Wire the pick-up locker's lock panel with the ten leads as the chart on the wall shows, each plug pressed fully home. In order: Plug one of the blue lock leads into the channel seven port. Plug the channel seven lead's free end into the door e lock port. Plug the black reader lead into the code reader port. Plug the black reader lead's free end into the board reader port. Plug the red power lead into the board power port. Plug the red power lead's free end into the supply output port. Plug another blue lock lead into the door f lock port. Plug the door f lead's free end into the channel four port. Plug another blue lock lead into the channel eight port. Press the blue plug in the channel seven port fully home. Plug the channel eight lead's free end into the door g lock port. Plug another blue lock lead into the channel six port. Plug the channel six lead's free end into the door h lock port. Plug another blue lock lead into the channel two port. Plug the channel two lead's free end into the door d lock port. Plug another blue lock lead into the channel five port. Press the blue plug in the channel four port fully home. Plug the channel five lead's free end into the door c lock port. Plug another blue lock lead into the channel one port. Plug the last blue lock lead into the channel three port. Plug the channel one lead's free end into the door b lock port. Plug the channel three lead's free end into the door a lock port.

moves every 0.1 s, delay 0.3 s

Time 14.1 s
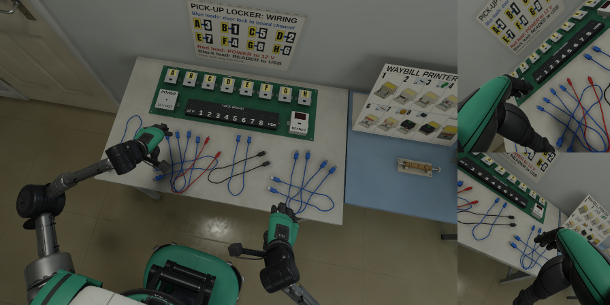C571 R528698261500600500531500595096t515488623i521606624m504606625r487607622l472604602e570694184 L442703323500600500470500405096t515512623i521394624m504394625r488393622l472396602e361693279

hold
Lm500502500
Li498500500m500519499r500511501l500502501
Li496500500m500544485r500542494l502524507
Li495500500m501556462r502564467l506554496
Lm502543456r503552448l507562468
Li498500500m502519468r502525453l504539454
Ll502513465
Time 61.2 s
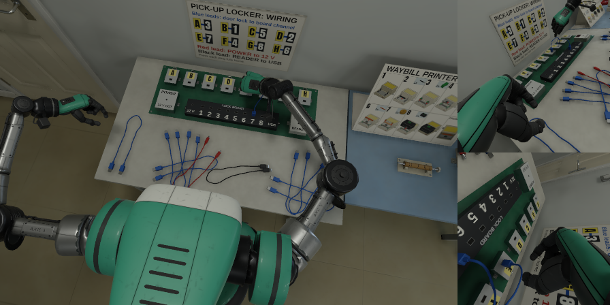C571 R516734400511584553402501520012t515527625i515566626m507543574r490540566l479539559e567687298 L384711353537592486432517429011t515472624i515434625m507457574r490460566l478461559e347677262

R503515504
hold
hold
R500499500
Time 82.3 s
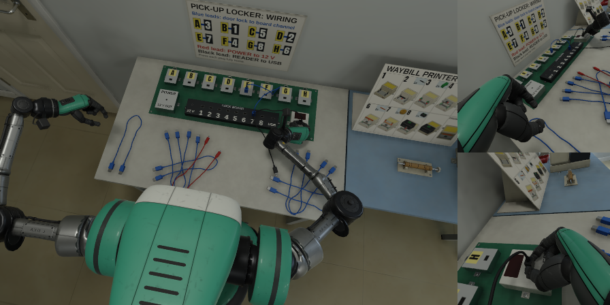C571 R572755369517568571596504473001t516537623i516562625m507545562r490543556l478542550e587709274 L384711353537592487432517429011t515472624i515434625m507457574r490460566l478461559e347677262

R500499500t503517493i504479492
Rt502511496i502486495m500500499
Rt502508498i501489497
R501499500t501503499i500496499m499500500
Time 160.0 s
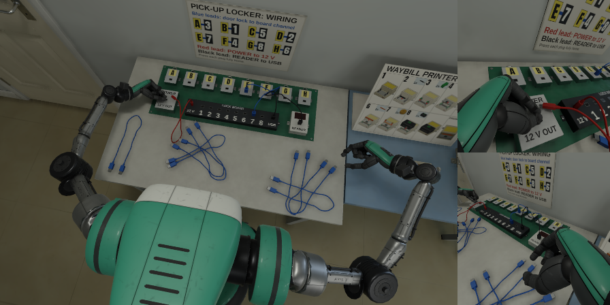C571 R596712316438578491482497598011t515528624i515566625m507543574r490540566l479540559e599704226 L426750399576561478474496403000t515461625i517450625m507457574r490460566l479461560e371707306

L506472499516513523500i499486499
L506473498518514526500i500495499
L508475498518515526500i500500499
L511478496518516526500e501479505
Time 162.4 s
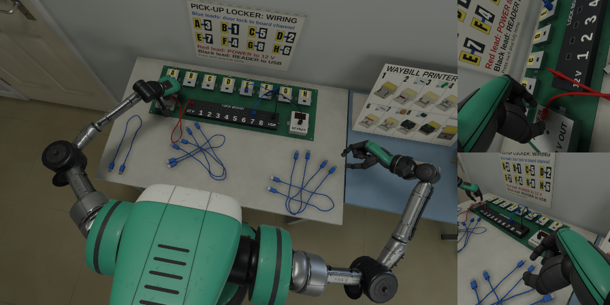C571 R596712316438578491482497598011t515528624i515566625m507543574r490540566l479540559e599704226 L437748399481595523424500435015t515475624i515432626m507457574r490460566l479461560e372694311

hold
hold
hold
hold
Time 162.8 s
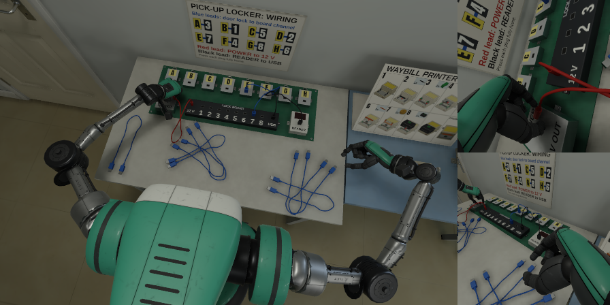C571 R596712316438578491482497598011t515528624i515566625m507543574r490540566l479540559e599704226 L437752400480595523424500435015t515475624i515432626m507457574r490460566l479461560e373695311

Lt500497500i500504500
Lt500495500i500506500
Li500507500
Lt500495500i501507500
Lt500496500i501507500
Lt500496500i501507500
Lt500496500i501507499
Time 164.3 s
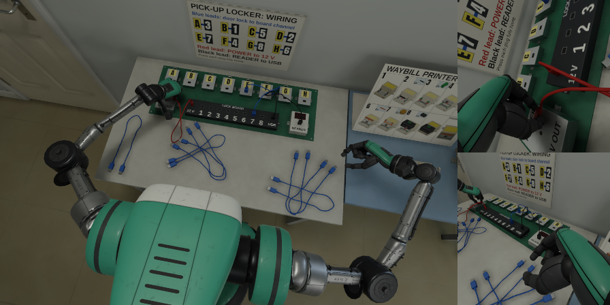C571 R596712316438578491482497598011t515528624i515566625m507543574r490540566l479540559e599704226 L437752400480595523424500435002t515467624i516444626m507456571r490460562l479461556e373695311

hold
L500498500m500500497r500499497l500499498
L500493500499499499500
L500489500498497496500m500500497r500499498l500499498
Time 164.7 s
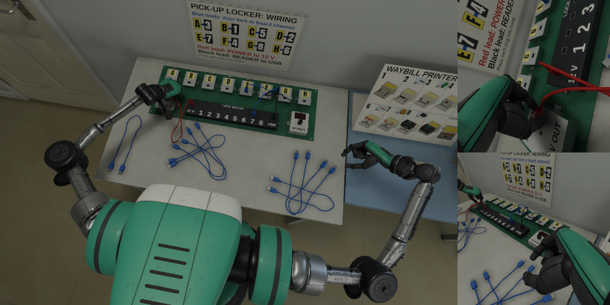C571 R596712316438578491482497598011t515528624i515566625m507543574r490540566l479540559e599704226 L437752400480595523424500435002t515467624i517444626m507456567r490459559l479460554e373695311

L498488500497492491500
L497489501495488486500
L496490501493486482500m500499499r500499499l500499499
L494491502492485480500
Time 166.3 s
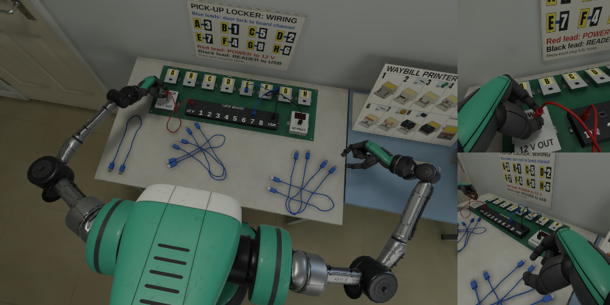C571 R596712316438578491482497598011t515528624i515566625m507543574r490540566l479540559e599704226 L430743400560579507498510401003t515467624i517444626m507455563r490458556l478458551e361697298

L496508499496494492500
L498508500
L500506500500499499500t503491498
hold
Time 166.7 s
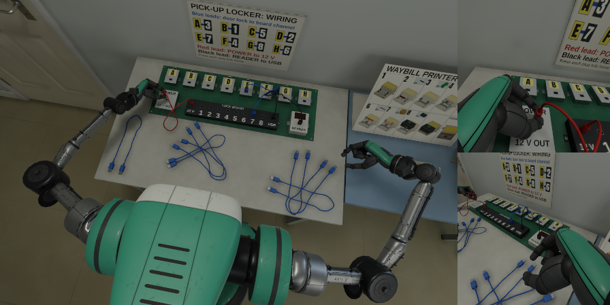C571 R596712316438578491482497598011t515528624i515566625m507543574r490540566l479540559e599704226 L427745400573567512514502401003t515467624i517444626m507455563r490458556l478458551e359698295

hold
hold
hold
hold
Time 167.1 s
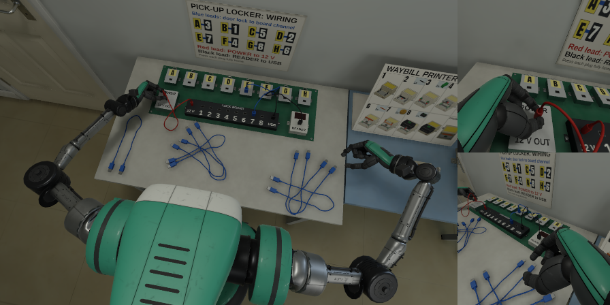C571 R596712316438578491482497598011t515528624i515566625m507543574r490540566l479540559e599704226 L427746400574567512515502401003t516467625i517444626m507455563r490458556l478458551e359698295

hold
hold
hold
hold
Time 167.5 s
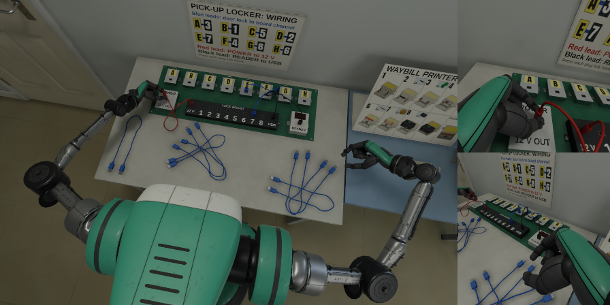C571 R596712316438578491482497598011t515528624i515566625m507543574r490540566l479540559e599704226 L427746400573567512515502401003t516467625i517444626m507455563r490458556l478458551e359698295

hold
L499500500
L499503500498500500500
L498505499497500500500
L499506500497500500500
L499506501497500501500
L500504500
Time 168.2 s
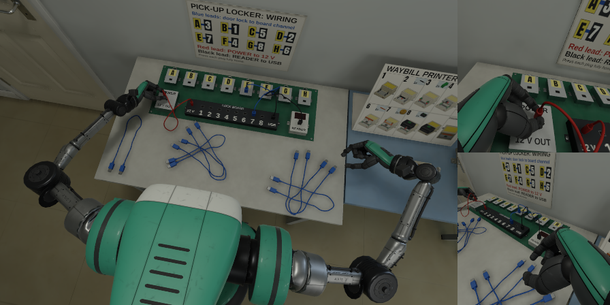C571 R596712316438578491482497598011t515528624i515566625m507543574r490540566l479540559e599704226 L427747400573567511515500401003t516467625i517444626m507455563r490458556l478458551e359699295

hold
L500500500
hold
hold
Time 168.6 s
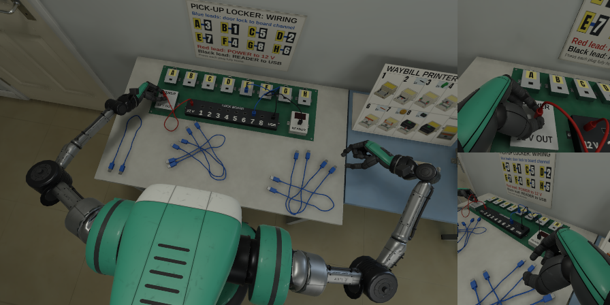C571 R596712316438578491482497598011t515528624i515566625m507543574r490540566l479540559e599704226 L427749400573568509515497401003t516467625i517444626m507455563r490458556l478458551e360699296

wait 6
L500500499
L500501499501500499500
L500503499
L500504500
L500504500
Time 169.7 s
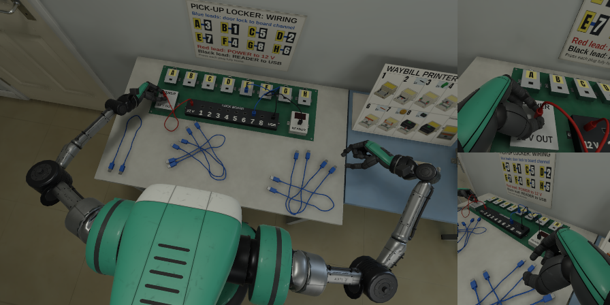C571 R596712316438578491482497598011t515528624i515566625m507543574r490540566l479540559e599704226 L427749400573568509515497401003t516467625i517444626m507455563r490458556l478458551e360699296

L500503500
hold
hold
hold
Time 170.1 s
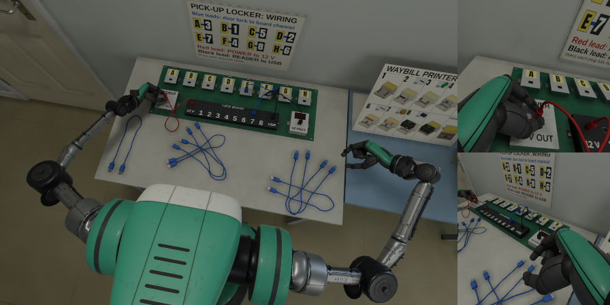C571 R596712316438578491482497598011t515528624i515566625m507543574r490540566l479540559e599704226 L427750400574567510515498401003t517467625i517444626m507455563r490458556l478458551e360700296

Lt500488496i501511496l500500501
Lt501480493i503519492m500500501r500500501
Lt501474489i504525488
Lt502474489r499499500
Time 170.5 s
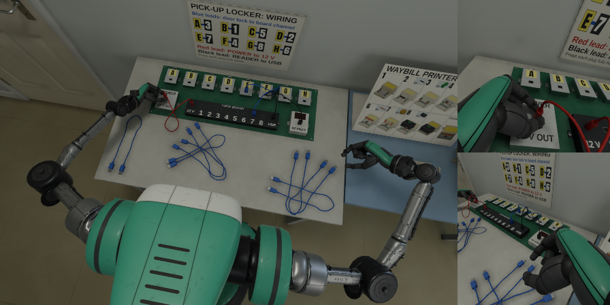C571 R596712316438578491482497598011t515528624i515566625m507543574r490540566l479540559e599704226 L427751400574567510515498401003t517467625i517444626m507455563r490458556l478458551e360700296

L500502500t502474489i501526487m500500499
L500504500
hold
L499503500500500500500
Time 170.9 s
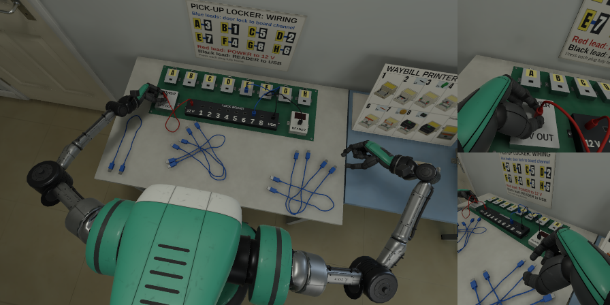C571 R596712316438578491482497598011t515528624i515566625m507543574r490540566l479540559e599704226 L427751399574567510515498401001t516466624i518445626m507455564r490457557l478458551e360700296

hold
hold
L500503500
hold
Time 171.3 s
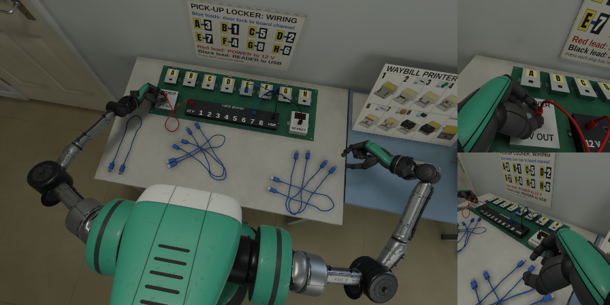C571 R596712316438578491482497598011t515528624i515566625m507543574r490540566l479540559e599704226 L427751400574567510515498401001t516466624i517445626m507455563r489457556l478458551e360700296

hold
hold
hold
hold
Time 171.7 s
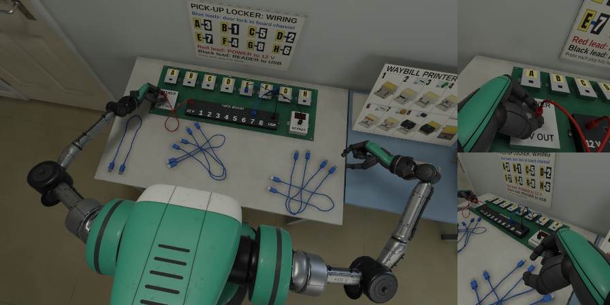C571 R596712316438578491482497598011t515528624i515566625m507543574r490540566l479540559e599704226 L427751400574567510515498401001t516466624i517445626m507455563r489457556l478458551e360700296

L501502499500500502500
L501501499500500503500
L500504499
L500507499500500501500
L500510499
L500511499
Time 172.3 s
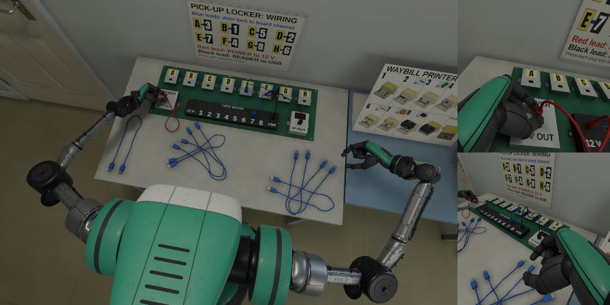C571 R596712316438578491482497598011t515528624i515566625m507543574r490540566l479540559e599704226 L427751399572568510515499401001t516466624i517445626m507455563r489457556l478458551e360700296

L500512499
L500514498
L500514498
L500513498
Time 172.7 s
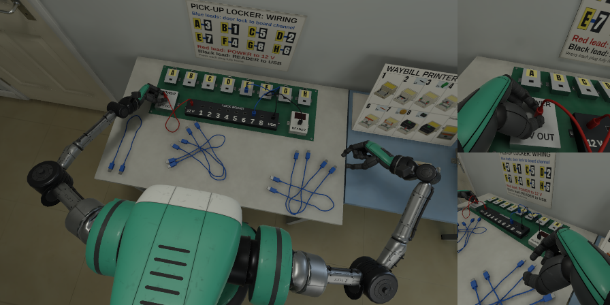C571 R596712316438578491482497598011t515528624i515566625m507543574r490540566l479540559e599704226 L427752400572568511515500401001t517466624i517445626m507455563r489457556l478458551e360700296

hold
hold
hold
hold
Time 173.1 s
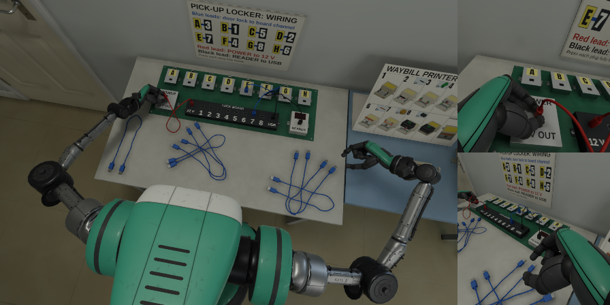C571 R596712316438578491482497598011t515528624i515566625m507543574r490540566l479540559e599704226 L427753399572568511515501401001t518466624i517444626m507455563r489457556l478458551e360701296

hold
L500506499
L500502500
L500500500
L500498500
hold
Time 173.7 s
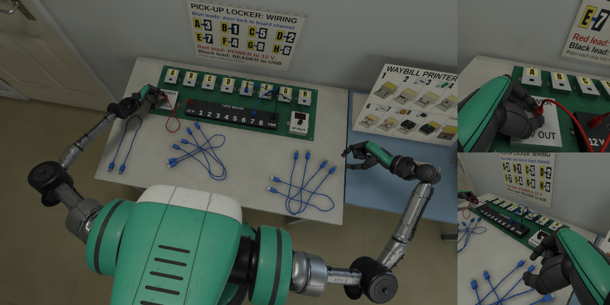C571 R596712316438578491482497598011t515528624i515566625m507543574r490540566l479540559e599704226 L427753399572568511515500401001t517466624i517444626m507455563r489457556l478458551e360701296

hold
R493503499502495497500t500497500i500503500 L500500499t502481493i503521491
R486508498505489494500t500496500i500504500 Lt501493498i501507497
R480512497509483492500 L500500498t500501500i501500500
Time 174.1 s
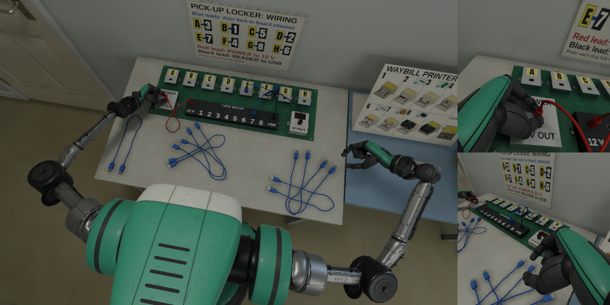C571 R596712316438578491482497598011t515528624i515566625m507543574r490540566l479540559e599704226 L427753399572569510515499401001t516466624i517444626m507455563r489457556l478458551e360700296

R478513497511478490500 L499499498t500501500i501499500
R477514496513473489500 L494491498t500502500i500499500
R477513496515471488500 L487480497500501500500t500503500i499499499
R478513496517470490500e501498504 L482466495501503501500t500506500i499495499m500500502r500501501l500501501
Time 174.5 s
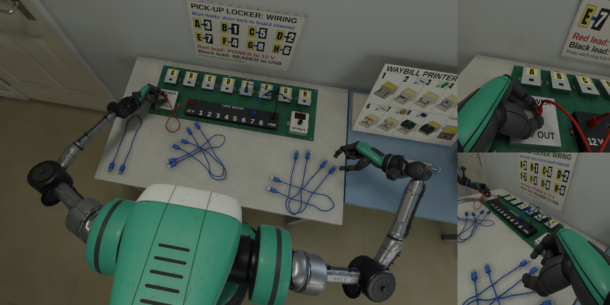C571 R589716315450585487460490591017t515525624i515569625m507543574r490540566l479540559e598706227 L427752399572569510515499401004t516467624i517441627m507455563r489457556l478458551e360700296

R480513496517469491500 L481455492501506501500t500503500r500500503
R481513495518469492500 L480447487501511502500t500501500m500501507r500501504l501502504
R482512495518469493500 L479446481502516503500i499499500m500501504l501502504
R482512495519469495500 L474453472503520504500m499501507r501503504l501501505
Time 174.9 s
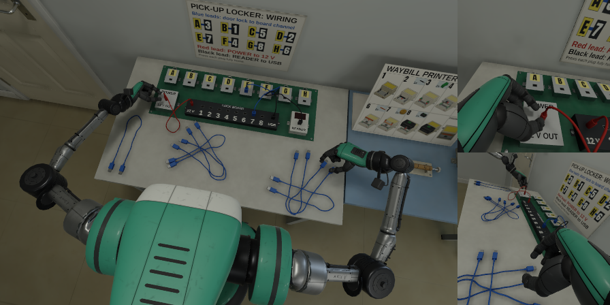C571 R581722313468594490424481562017t515524624i515570625m507543574r490540566l479540559e599706229 L420740397572569508511500401010t515471624i516437626m507455564r490458557l478459552e356696291

R483512496519469496500 L468465464503521504500m499500505r501502504l501500504
R483513495519469498500 L463475459502522504500m500500505r500501504l501500503
R484512495519469499500e497510507 L461481457502522504500m500500502r500500502
R484513495520469500500e499503504 L461486456502521504500m500500501r500500502l500500501
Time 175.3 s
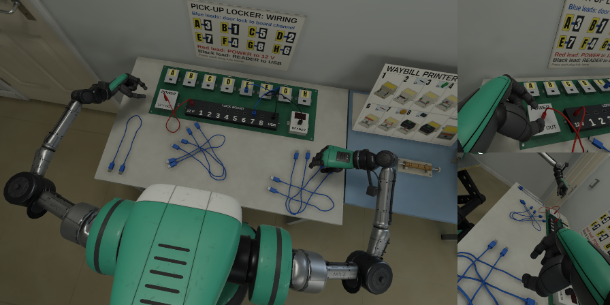C571 R574727312477597504404477516017t515524624i515570625m507543574r490540566l479540559e598709231 L410722385568573493486504401009t515471624i515436626m506457571r490460563l478461557e352690283

R484513496520469501500e501497502 L462488457502519504500m500500501
R485514495520469503500e502494502 L466489461502516503500
R485514496520469505500e502494503 L471491466501512502500
R485516496520470506500e501497504 L477494473500509502500
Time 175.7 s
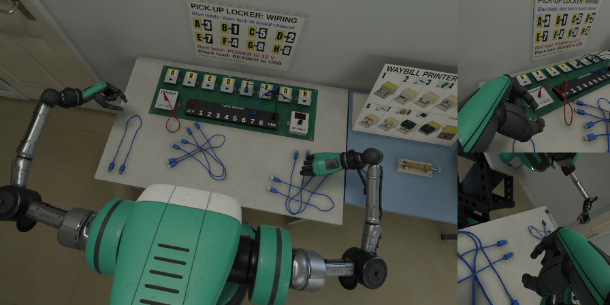C571 R567733310472594520408480467017t515524624i515570625m507543574r490540566l479540559e597711233 L394715367559578478459506409009t515471624i515436626m506457574r490460565l479461559e348684273

R484517497519471507500e501499505 L482496481500506501500e498499490
R485520497518472508500e498508507 L490499489
R486521498517474508500 L497500496499501500500
R487522500514479507500
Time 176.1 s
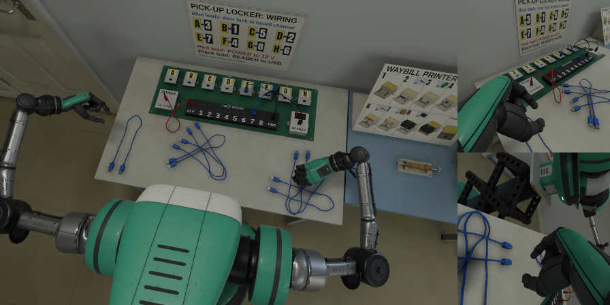C571 R560739309453584529433488427017t515524624i515570625m507543574r490540566l479540559e598709234 L384712355554580472447506415009t515471624i515436626m507457574r490460566l479461559e347681266

R488523501511484506500
R490523502506491503500
R491520503
R494511503
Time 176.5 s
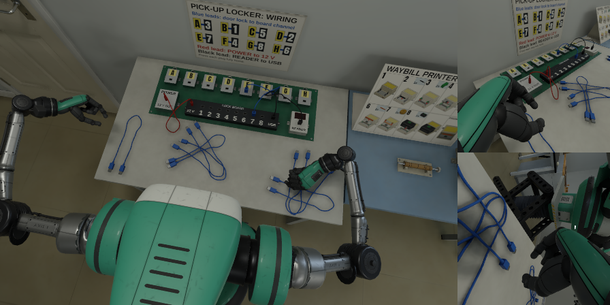C571 R554747308436572527460499409017t515524624i515570625m507543574r490540566l479540559e595717238 L384712354553580471446506416009t515471624i515436626m507457574r490460566l479461559e347681266

R498504501
hold
hold
R497508500499500498500
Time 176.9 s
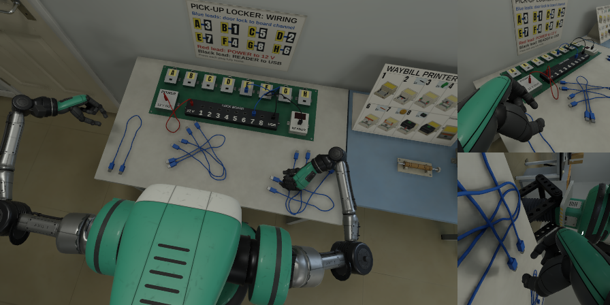C571 R551753309435571527462500407017t515524624i515570625m507543574r490540566l479540559e593720239 L383712354553580471446506416009t515471624i515436626m507457574r490460566l479461559e347681266

R494517500498500496500
R492521501498500496500
R493520501499500496500
R493517501499499498500
R495513501
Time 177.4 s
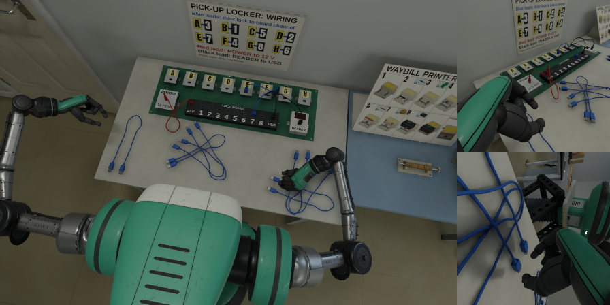C571 R550758309437573525462500407017t515524624i515570625m507543574r490540566l479540559e592722240 L384712354553580471446506416009t515471624i515436626m507457574r490460566l479461559e347682266

R497507501
hold
hold
Rt501505500i500496500
